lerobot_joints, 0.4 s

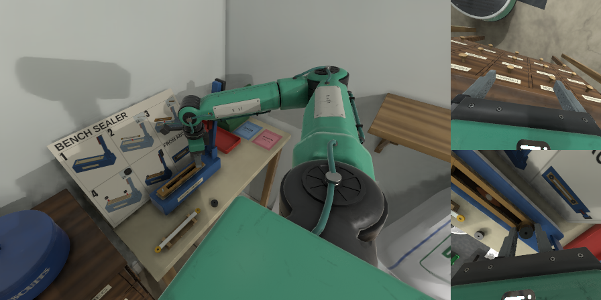R joints 81 79 -94 113 -97 79 -13, 483 -452 88, -1 0 -100, 74 -68 0, 33. L joints 7 85 -10 130 84 -90 41, 396 420 148, 0 0 -100, 0 100 0, 110. Torso joints 632. Base. Head -56 43. Camera 109 -69 629, 40 -61 -68, -83 -56 1
{"right_j1.pos": 80.6, "right_j2.pos": 79.1, "right_j3.pos": -93.8, "right_j4.pos": 112.7, "right_j5.pos": -97.0, "right_j6.pos": 78.6, "right_j7.pos": -13.0, "right_grip.pos": 30, "left_j1.pos": 6.9, "left_j2.pos": 85.5, "left_j3.pos": -10.5, "left_j4.pos": 130.4, "left_j5.pos": 84.2, "left_j6.pos": -90.0, "left_j7.pos": 41.0, "left_grip.pos": 100, "t1.pos": 631.9, "forward.pos": 0.0, "left.pos": 0.0, "turn_left.pos": 0.0, "pan.pos": -56.1, "tilt.pos": 42.6}

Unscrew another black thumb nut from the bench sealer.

{"right_j1.pos": 81.8, "right_j2.pos": 79.2, "right_j3.pos": -95.0, "right_j4.pos": 112.6, "right_j5.pos": -96.5, "right_j6.pos": 78.6, "right_j7.pos": 0.1, "right_grip.pos": 19, "left_j1.pos": 6.9, "left_j2.pos": 85.6, "left_j3.pos": -10.4, "left_j4.pos": 130.4, "left_j5.pos": 84.3, "left_j6.pos": -89.9, "left_j7.pos": 41.0, "left_grip.pos": 100, "t1.pos": 631.0, "forward.pos": -0.1, "left.pos": 0.0, "turn_left.pos": 0.0, "pan.pos": -56.0, "tilt.pos": 42.7}
